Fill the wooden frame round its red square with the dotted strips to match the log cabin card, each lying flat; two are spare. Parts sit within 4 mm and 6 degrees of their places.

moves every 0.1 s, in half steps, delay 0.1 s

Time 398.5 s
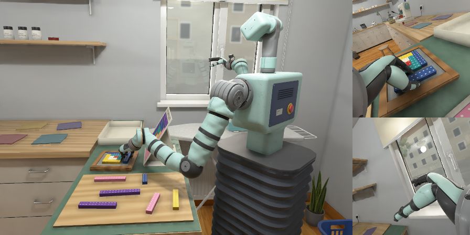C515 R551511632403519514506462592081t513490603i518589604m503590605e622580601 L435627523500587549600500499011t513477604i512443605m506463553e513602451

Lt500503500
hold
L506496499500500507500t499505501
L508490499499500522500t499505501
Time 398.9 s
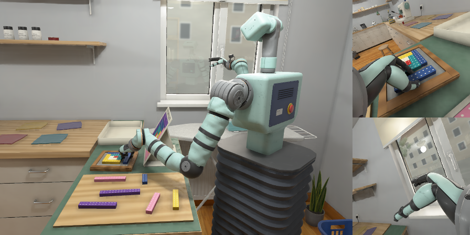C515 R551511632403520514506462592081t513490603i518589604m503590605e622580601 L435627523498587549600502499011t513476604i512442605m506463553e513602451

L508488499500502530500t499506501
L506488499502502531500
L497492500502500524500
L487494500t500499500m500501504
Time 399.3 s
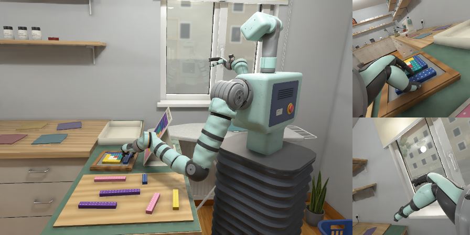C515 R552511632403519514506462592081t513490603i518589604m503590605e622580601 L435625523481585550597523499017t512482605i512442605m506463553e519604449

L481496498i500499500m500501506
L481498498m500501506
L488498499m499500504
L497496498
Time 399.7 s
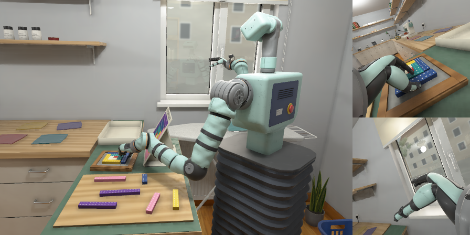C515 R551511632403520514506462592081t513490603i518589604m503590605e622580601 L431625523480584550597524499015t513480605i512441605m506464559e516603449

L500496497
hold
L503494500
L507488500
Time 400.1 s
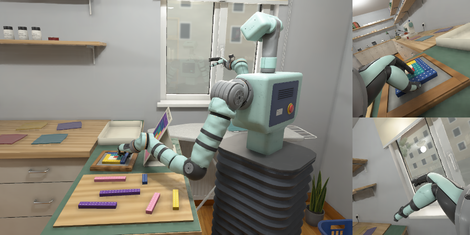C515 R551511632403519514506462592081t513490603i518589604m503590605e622580601 L431625523480584550597524499015t513480605i513441605m505464560e516603449

L507480500500500497500m500499501
L504470498498500489500
L503472500500500487500m500500502
L501484498
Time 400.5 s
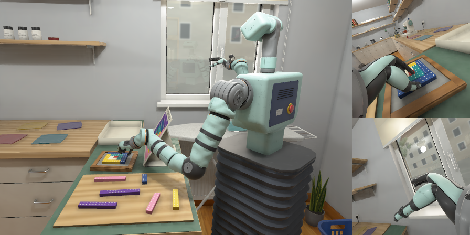C515 R551511632403519514506462592081t513490603i518589604m503590605e622580601 L432620523485586549598518499015t513480605i513441605m505464561e514602450

L501494498m500500501
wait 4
L501498498
L500498497
hold
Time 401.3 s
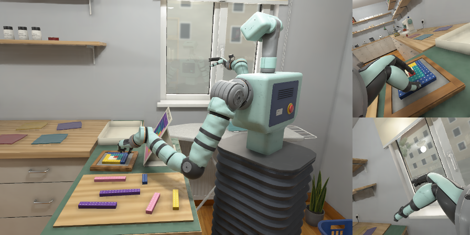C515 R551511632403519514506462592081t513490603i518589604m503590605e622580601 L432620523486586549598517499015t513480605i513441605m505464562e514602450

hold
hold
L501488486498500499500t500505500i500495500
L501478468t500507500i500494500
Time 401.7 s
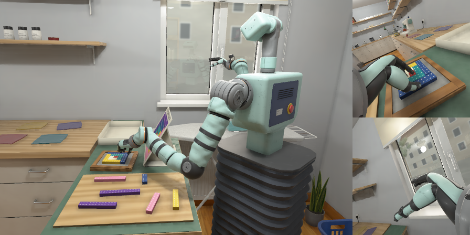C515 R551511632403519514506462592081t513490603i518589604m503590605e622580601 L432619522486586549599517499017t513481605i513440605m505464562e513602449

L500478440495504496500e491484446
L499482414492508494500e488472423
L505488396490510490500i500499500
L511490388490510490500
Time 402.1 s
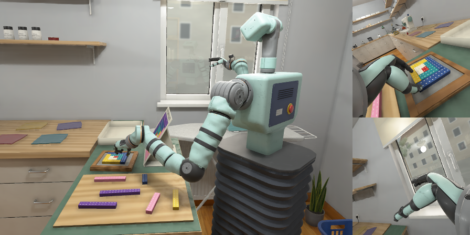C515 R551511632403519514506462592081t513490603i518589604m503590605e622580601 L432616504492589545599512493025t513487605i513435605m505464562e512597433

L518494386489510492500
L528498386489512492500
L537498390489512492500
L545500394489510492500
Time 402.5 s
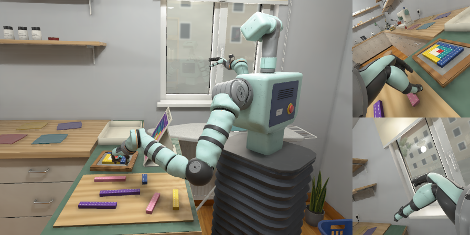C515 R551511632403519514506462592081t513490603i518589604m503590605e622580601 L438616479501593537599505484025t513487605i513435605m505464562e518586413

L554502395490508493500
L563502400492506494500
L571504406495504496500e586464449
L577506411e597468461
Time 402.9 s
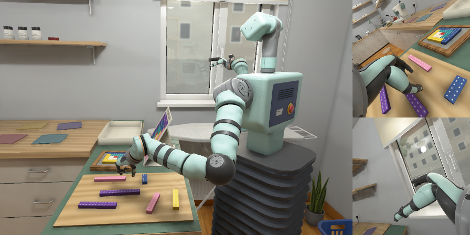C515 R551511632403519514506462592081t513490603i518589604m503590605e622580601 L451617457506595532598501479025t513487605i513435605m505464562e534576399

L585508417e604466468
L588510423e604464478
L581514436e593470490
L570516450e581488506
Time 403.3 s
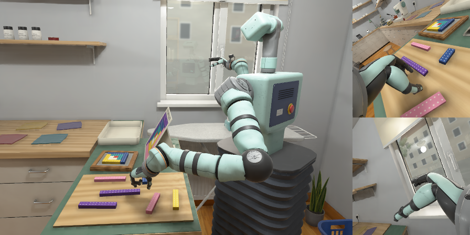C515 R552511632403519514506462592081t513490603i518589604m503590605e622580601 L469620440506595532598501479025t513487605i513435605m505464562e556569394

L550518467e561510519
L529518482e537514518
L513510492e512504507
hold
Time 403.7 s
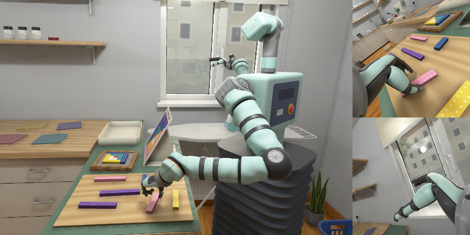C515 R552511632403519514506462592081t513490603i518589604m503590605e622580601 L477624435506595532598501479025t513487605i513435605m505464562e566571397

hold
L499498502
L500500500t500497500i500503500
L500510500501502498500t500494500i500505500
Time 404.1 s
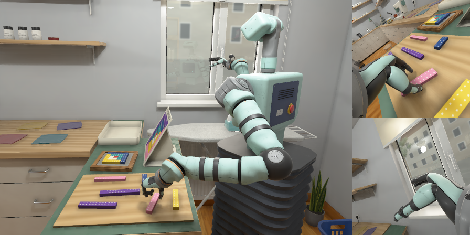C515 R551511632403519514506462592081t513490603i518589604m503590605e622580601 L477624435506595532598500479025t513487605i513435605m505464562e566571396

L500522500i500505500
L500524500t500495500i500506500
L500520500t500496500i500506500
L502510501t500496500i500506500
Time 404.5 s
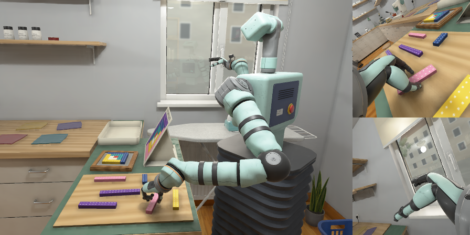C515 R551511632403519514506462592081t513490603i518589604m503590605e622580601 L476629435507594532598500478015t513480605i513442606m505464562e565573398

Lt500495500i500506500
Lt500495500i500506500
Lt500498500i500502500
Lt500496499i501506498
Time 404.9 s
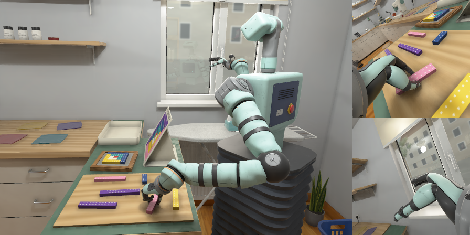C515 R552511632403519514506462592081t513490603i518589604m503590605e622580601 L477630435507594532598500479010t513477605i513446606m505464562e565573398

Lt501490497i502511496m500500498
Lt501486496i502514495m500500497
L500494500
L495484506501498498500t501485496i502513496m500500497e497502500
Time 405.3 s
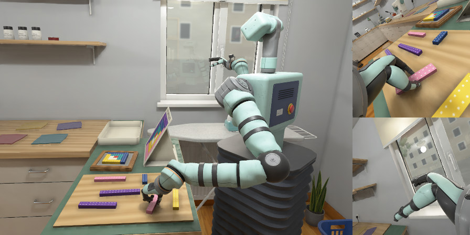C515 R551511632403519514506462592081t513490603i518589604m503590605e622580601 L477630435507594532598500479009t513477605i513448605m505463560e565573398

L489472514500492497500
L477466530498478496500m500500497
L465464546499464494500
L454468558499454494500e458564539
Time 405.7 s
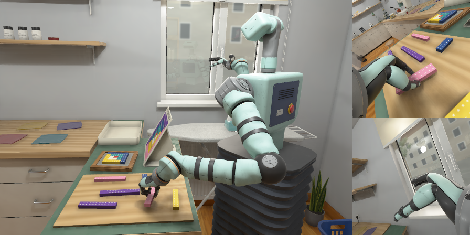C515 R552511632403519514506462592081t513490603i518589604m503590605e622580601 L472623442505594533600496494009t513476605i513447605m505463557e561577400

L448474566499448494500t501486496m500500498e442580557
L444478571500446493500e425580569
L443480572500446493500
L443484572502444494500t502486496i502514495m500499498
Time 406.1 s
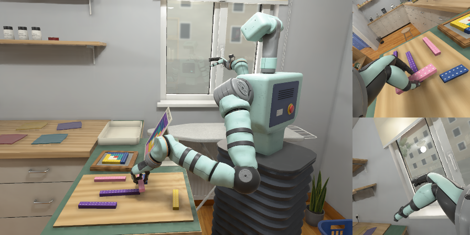C515 R551511632403519514506462592081t513490603i518589604m503590605e622580601 L459619457497594534594491534009t512476605i513447605m505463555e546594414

L444488571502446494500
L446488572502446494500
L445488573505446494500
L445490576505448494500
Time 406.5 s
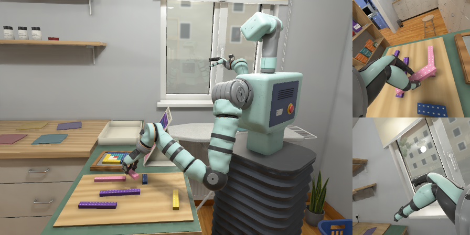C515 R551511632403520514506462592081t513490603i518589604m503590605e622580601 L446616472487593534571485569009t513476605i513447605m505462553e528605442

L445492576504448495500
L446494575505448496500e438488626
L446496575505448496500e441474615
L446500575507446498500e443462609
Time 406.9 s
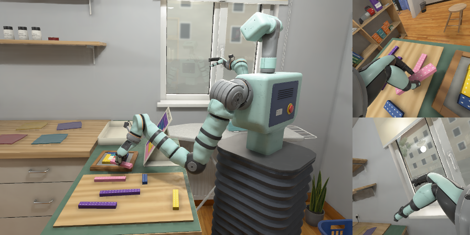C515 R551511632403520514506462592081t513490603i518589604m503590605e622580601 L433615489478593530537479590009t513476605i513447605m505462553e514603471

L447504573506448499500e446454595
L455512563506456499500
L463518552504464501500
L476522535504480501500
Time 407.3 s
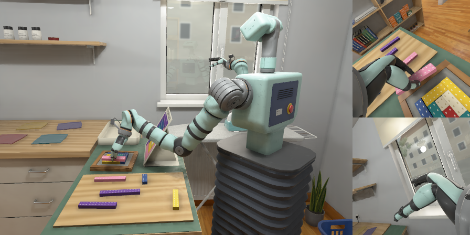C515 R551511632403520514506462592081t513490603i518589604m503590605e622580601 L422618502469592524504476597009t513476605i513447605m505462553e504594488

L488524519502494501500
L497514508
L502502501502500501500
hold
